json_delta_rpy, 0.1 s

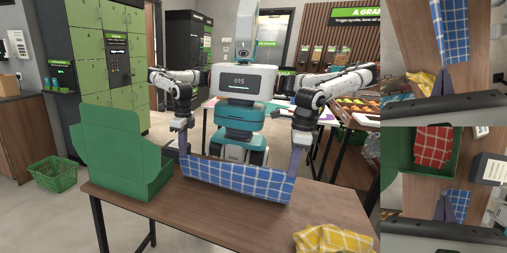R 514 -126 147, -3 0 -100, -100 -2 3, 2. L 505 279 167, -4 0 -100, -100 -2 4, 2. Base. Camera 1186 205 558, -85 -38 -36, -42 91 2

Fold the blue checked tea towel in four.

{"right": {"position": {"x": 6.3, "y": 0.3, "z": -4.7}, "rotation": {"roll": -0.1, "pitch": -0.4, "yaw": 0.0}, "grip": 0.00}, "left": {"position": {"x": 6.3, "y": 0.3, "z": -4.6}, "grip": 0.03}}
